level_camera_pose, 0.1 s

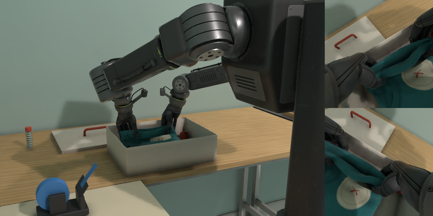R 17 423 1268, -8 88 -46, -36 41 84, 18, tips 13 24 104, 17 55 105, 3 55 105, -11 55 102, -24 57 92. L -98 423 1218, 40 88 -26, 36 -42 -83, 17, tips 12 -25 104, 18 -54 105, 3 -54 106, -10 -54 102, -23 -56 92. Base. Camera 492, 0 25 97, 100 0 0
R504606567492588454464541584018t500500500i500500500m500500500r500500500l500500500 L475606555540588474536458417017t500500500i500500500m500500500r500500500l500500500 B500500500

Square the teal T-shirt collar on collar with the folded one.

R504604568491590456464538585022t500498500i500501500m500502500r500502500l500502500 L475604555539589477537462415022t500503500i500499500m500497500r500498500l500498500
